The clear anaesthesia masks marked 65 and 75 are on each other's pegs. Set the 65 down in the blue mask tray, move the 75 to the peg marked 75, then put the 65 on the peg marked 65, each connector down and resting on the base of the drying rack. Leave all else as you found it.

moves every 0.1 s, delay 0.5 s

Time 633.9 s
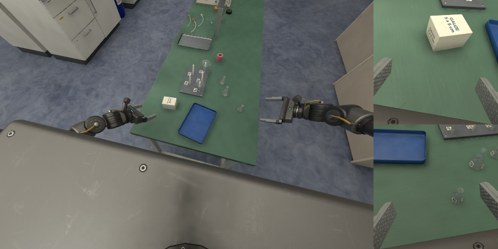C564 R602655352428556541532476591110e646575270 L443675359552559561579493440110e372611269

hold
B500500502
B500500507
B500500514
B500500521
L499500500 B500500528
R498500501 B500500535
B500500541
L499500500 B500500546
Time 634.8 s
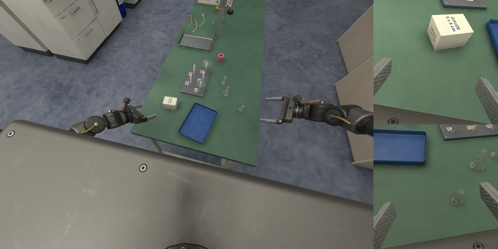C564 R602655352428556541532476591110e646575269 L443675359552560561579493440110e372611269

B500500552
L499500499 B500500558
R499499500 L499500499 B500500563
B500500567
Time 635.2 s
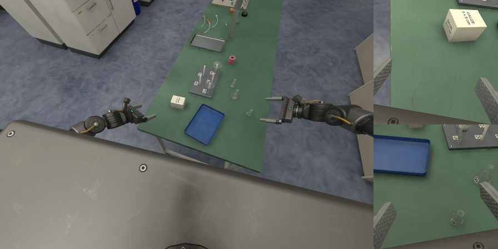C564 R602655352428556540532476591110e647575268 L443675359552560561579493440110e372611271

B500500571
B500500576
B500500579
R499500500 L499500500 B500500581
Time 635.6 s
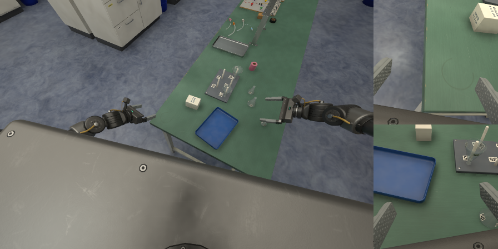C564 R602656352428556540532476591110e646575270 L442675359552560561579493440110e371611269

B500500583
B500500584
B500500585
B500500586
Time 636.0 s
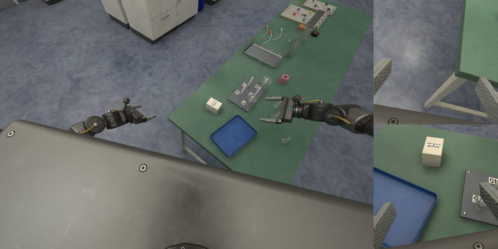C564 R601655352428556540532476591110e646575270 L442675359552560561579493440110e371611268

B500500585
B500500585
B500500583
B500500582
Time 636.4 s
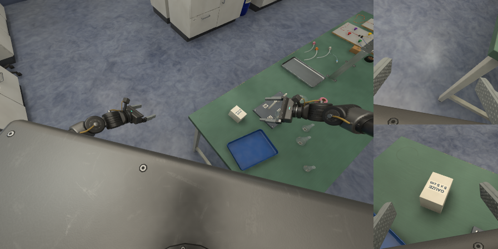C564 R601655352428556540532476591110e647575265 L442675359552560561579493440110e373611273

B500500578
B500500575
B500500573
B500500568
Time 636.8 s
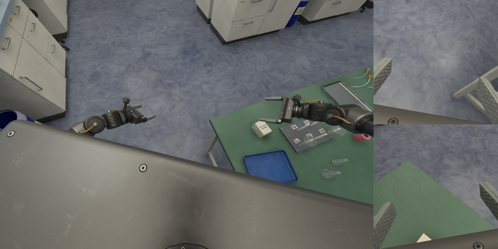C564 R601655352428556540532476591110e646575270 L442675359552560561579493440110e371611268

B500500563
B500500557
B500500553
R501500499 B500500548
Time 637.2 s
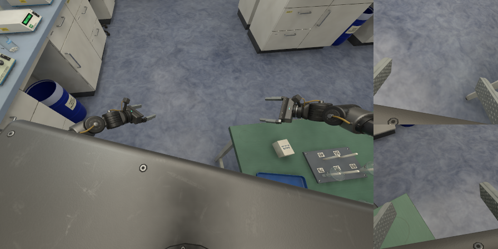C564 R601655352428556540532476591110e647575266 L442675359552559561579493440110e373611272

L501500500 B500500541
L501500500 B500500534
R501500500 B500500527
L501499500 B500500522
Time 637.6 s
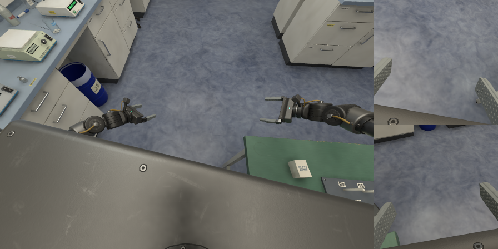C564 R601655352428556540532476591110e647575267 L442675359552559561579493440110e372611271

R501500499 B500500515
R501500499 L501500500 B500500507
L501500500
hold
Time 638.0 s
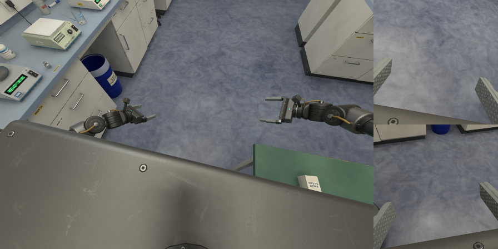C564 R602655352428556540532476591110e646575270 L443675359552559561579493440110e372611269

hold
hold
R500499500
hold
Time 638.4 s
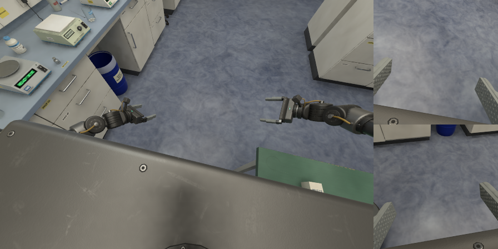C564 R602655352428556540532476591110e646575270 L443675359552559561579493440110e372611269

hold
hold
hold
B505500500
B513500500
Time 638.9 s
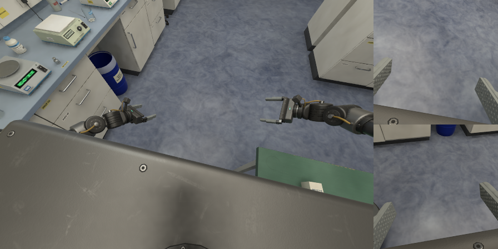C564 R602655352428556540532476591110e646575270 L443675359552559561579493440110e372611269

B522500500
B530500500
B538500500
B545500500
B552500501
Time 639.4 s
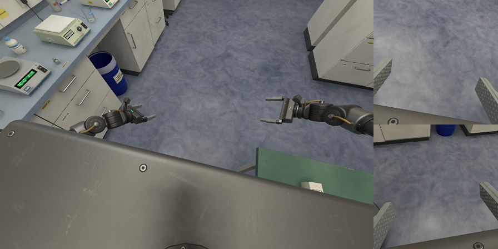C564 R602655352428556541532475591110e646575270 L443675360552559562579493440110e372611269

B557500501
B562500500
B566500500
B569500500
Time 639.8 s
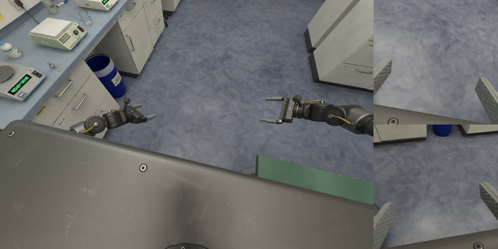C564 R602655352428556541532475591110e646575270 L443675359552559561579493440110e372611269

B570500500
B572500500
B571500501
B571500501
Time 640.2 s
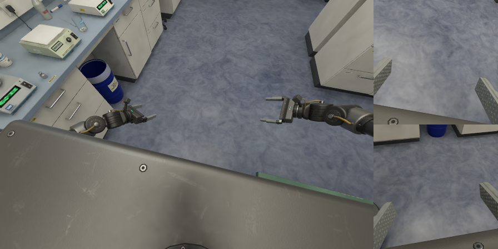C564 R602655352428556541532475591110e646575270 L443675359552559561579493440110e372611269

B567500500
B564500500
B558500500
B554500500
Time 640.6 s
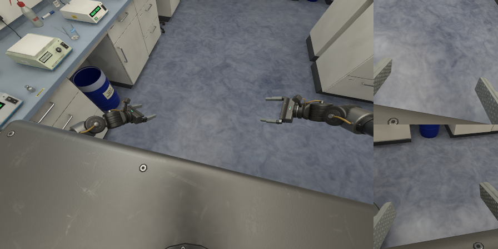C564 R602655352428556541532476591110e645575266 L443675359552559561579493440110e371611265

B548500500
B540500500
B533500500
B525500500
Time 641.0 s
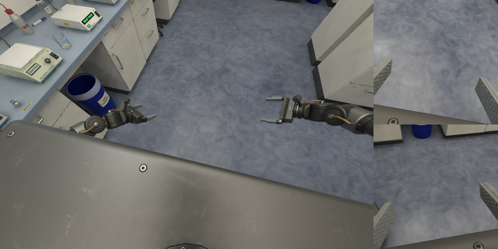C564 R602656351428556540532476592110e645575266 L443675359552560561579493440110e371611265

B516500501
B507500500
B503500498
B504500495
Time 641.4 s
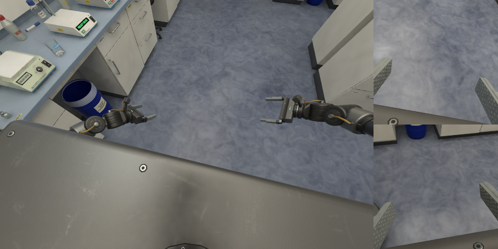C564 R602656351428556540532476592110e645575267 L443675359552560561579493440110e371611266

B507500490
B510500485
B514500480
R501501501 B518500475
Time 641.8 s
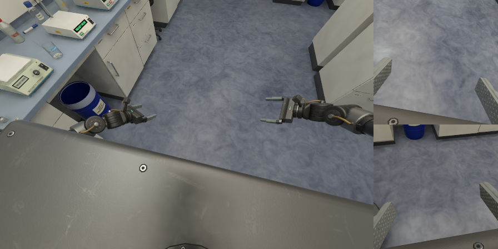C564 R602656351428556540532476592110e646575269 L443675359552560561579493440110e372611268

L501500500 B521500471
R501500499 L501500500 B523499467
B527499462
L501500501 B530499459
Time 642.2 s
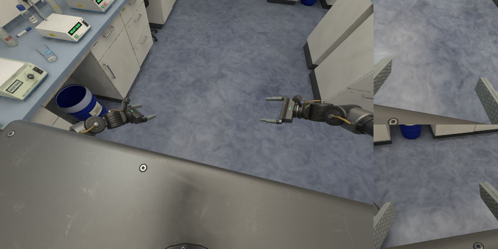C564 R602655352428556541532476591110e646575270 L443675359552559561579493440110e372611269

B533499455
B536498451
R501500500 B539498446
B541498444
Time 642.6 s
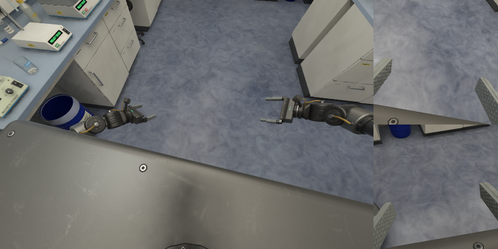C564 R602655352428556541532475591110e645575271 L443675359552559561579493440110e371611266

B544498440
B546497437
L501500501 B549497433
B552497431
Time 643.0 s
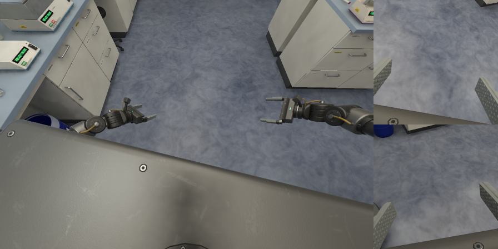C564 R602655351428556541532476591110e647575270 L443675359552559561579493440110e372611269

R501501500 L502500500 B553497429
B555496424
B556496422
R502500499 B558495421
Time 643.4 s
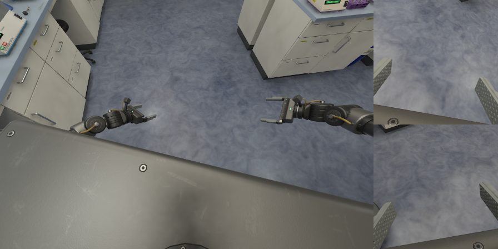C564 R602655351428556541532475591110e645575271 L443675359552559561579493440110e371611263

B560495419
B561495418
B562495418
B562495416
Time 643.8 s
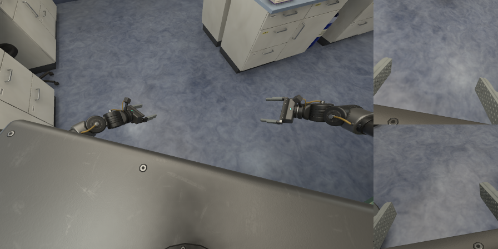C564 R603655351428556540532476591110e645575271 L444675359552559561579493440110e371612262

B562495415
B563494414
B564494414
B564494415
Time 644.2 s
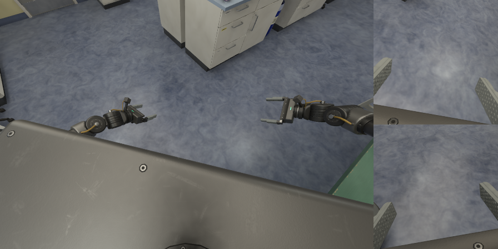C564 R603655351428556540532476591110e644575271 L444675359552559561579493440110e370612262

B563494416
B563494415
B564494414
B563494416
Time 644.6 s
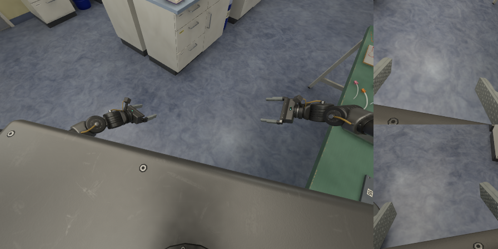C564 R603655351428556541532475591110e644575271 L444675359552559561579493440110e370612261

B562494418
B562494418
B559495422
B559495423
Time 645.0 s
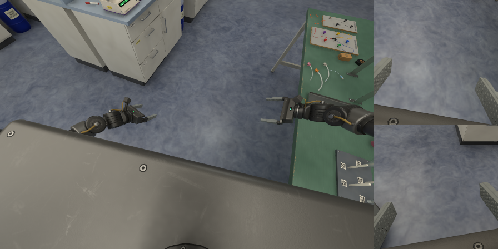C564 R603655351428556540532476591110e645575271 L444675359552559561579493440110e371612261

B558495424
B555495427
B553496430
B551496434
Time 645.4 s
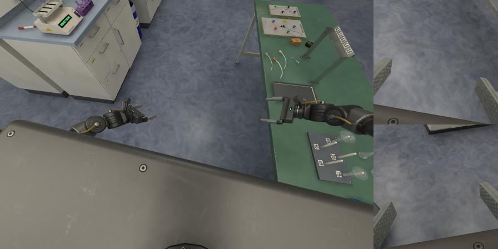C564 R603655351428556540532476591110e646575269 L444675359552560561579493440110e372612268

B550496437
B548497439
R500500500 B545497443
L500500500 B542497446
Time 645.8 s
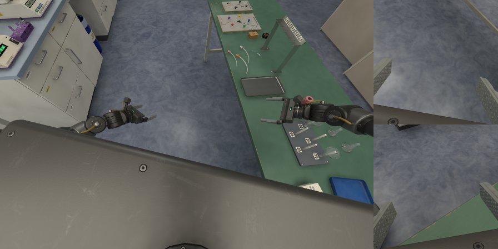C564 R603656351428556540532476591110e646575269 L443675359552560561579493440110e372612268

B541498449
B538498455
R499499499 B535498457
L499499499 B532499460
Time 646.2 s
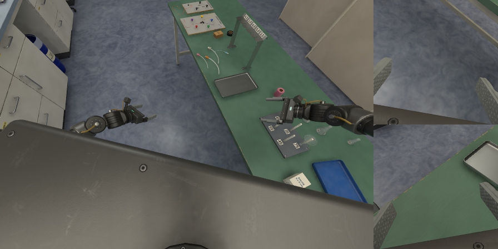C564 R603655351428556540532476591110e645575270 L443675359552560561579493440110e371612264

B530499465
B526499469
B523499472
R499499499 B520500477
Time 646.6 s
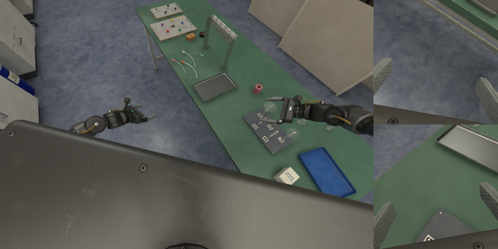C564 R602655351428556540532476591110e646575269 L443675359552560561579493440110e372612269

R499499500 B517500481
L499500499 B513500484
R499499500 L498500499 B510500485
B507500489
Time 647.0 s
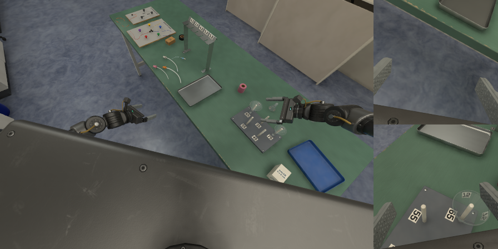C564 R602656351428556540532476591110e645575269 L443675359552560561579493440110e371611266

B504500494
hold
hold
hold
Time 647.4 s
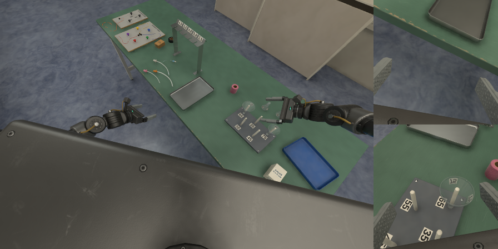C564 R602655351428556540532476591110e646575269 L443675359552560561579493440110e371611267

hold
hold
hold
hold
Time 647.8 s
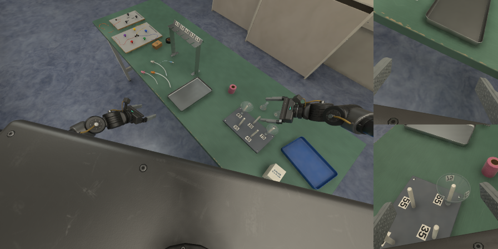C564 R602655352428556540532476591110e646575270 L443675359552560561579493440110e372611269

hold
R504500495497500498479
R509500490495500496500
R514499485492500493500
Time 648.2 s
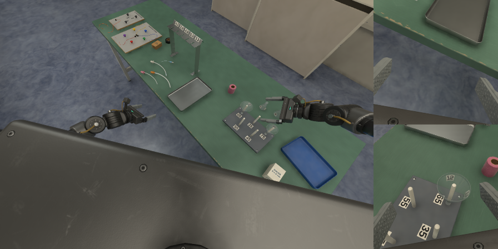C564 R602655352428556540532476591110e646575270 L443675359552560561579493440110e372611269

R517500481489501492500
R520501478487501491500
R521502477487500490500
R520503478487500490500
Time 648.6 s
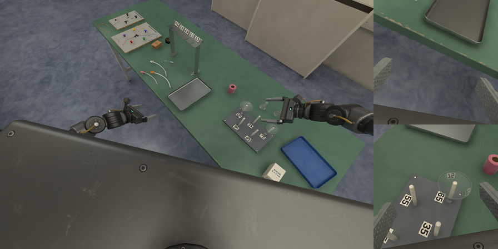C564 R603655350429558539532477592102e646574270 L443675359552559561579493440110e372611269

R518506479488500490500
R514511483490500492500
R511515487492500494500
R506517492495500496500
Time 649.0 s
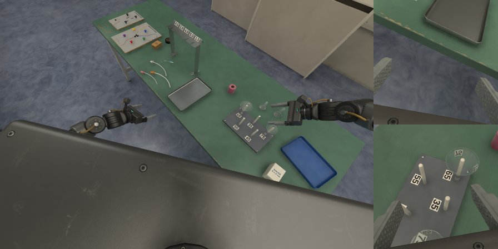C564 R610656343437571530531487594089e649568269 L443675359552559561579493440110e372611269

R501515497
R499509500
R499504500
hold
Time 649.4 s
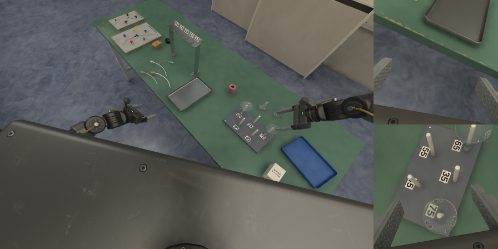C564 R617660335447583518530498595089e649562270 L443675359552559561579493440110e372611269

hold
hold
R502511500
R504523500
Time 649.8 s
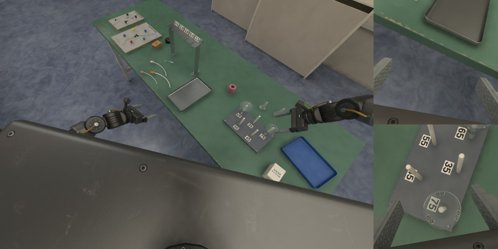C564 R618664334448584517530500595089e648564272 L443675359552560561579493440110e372611269

R504532500
R503534500
R502530500
R501522500
R500511500
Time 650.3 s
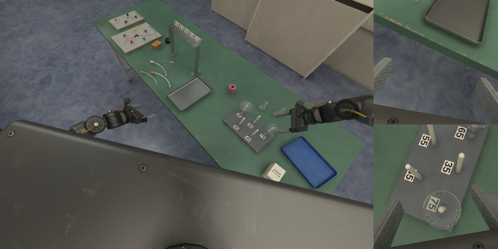C564 R618665334448584517530499595089e648565272 L443675359552559561579493440110e372611269

R500504499
hold
hold
hold
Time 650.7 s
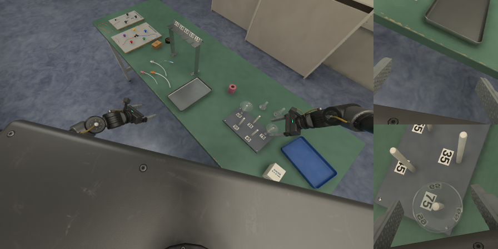C564 R619678334448584516530500595089e643574275 L443675359552560561579493440110e372611269

R500500500500500500460
R500500500500500500460
R500500500500500500460
R500500500500500500460
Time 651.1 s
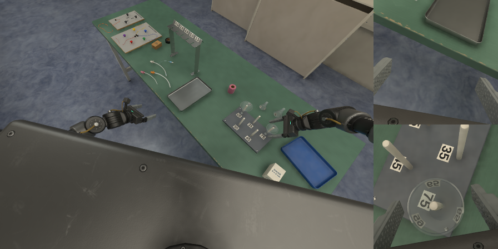C564 R619681334448584517530500595089e642577276 L443675359552559561579493440110e372611269

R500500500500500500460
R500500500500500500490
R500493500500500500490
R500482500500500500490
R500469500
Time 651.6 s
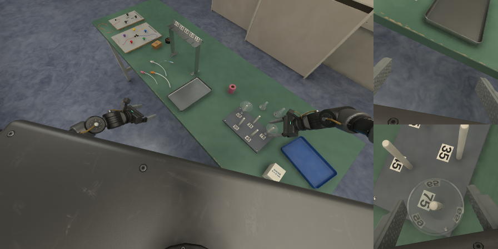C564 R619681334448584517530500595072e642577276 L443675359552559561579493440110e372611269

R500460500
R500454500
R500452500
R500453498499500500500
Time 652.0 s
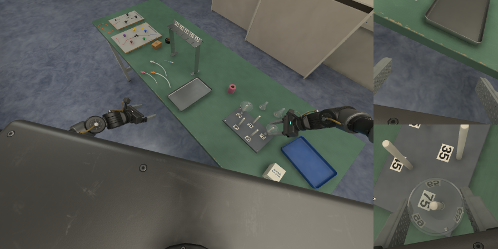C564 R619680334448584517530500595063e642576276 L443675359552560561579493440110e372611269

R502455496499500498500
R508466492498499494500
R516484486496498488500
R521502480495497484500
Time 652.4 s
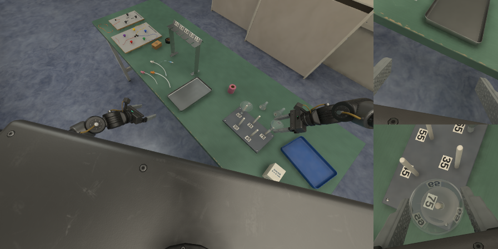C564 R620666334449584517530499595064e648566272 L443675359552559561579493440110e372611269

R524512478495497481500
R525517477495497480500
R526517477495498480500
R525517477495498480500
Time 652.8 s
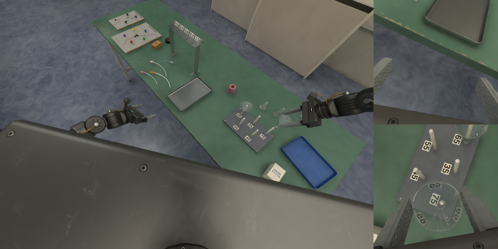C564 R622647332454587516530499595063e653552266 L443675359552559561579493440110e372611269

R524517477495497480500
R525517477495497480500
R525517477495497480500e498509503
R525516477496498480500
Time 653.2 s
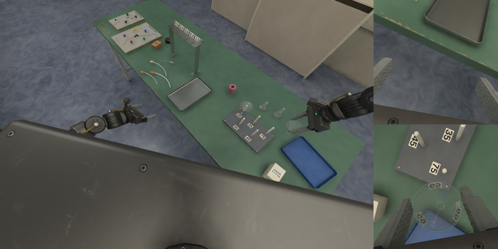C564 R631652323477597508526498597063e653550266 L443675359552559561579493440110e372611269

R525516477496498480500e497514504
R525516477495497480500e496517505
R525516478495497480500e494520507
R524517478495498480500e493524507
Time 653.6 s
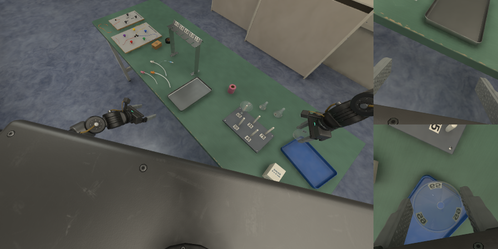C564 R640658315501600503522497598063e652551267 L443675359552559561579493440110e372611269

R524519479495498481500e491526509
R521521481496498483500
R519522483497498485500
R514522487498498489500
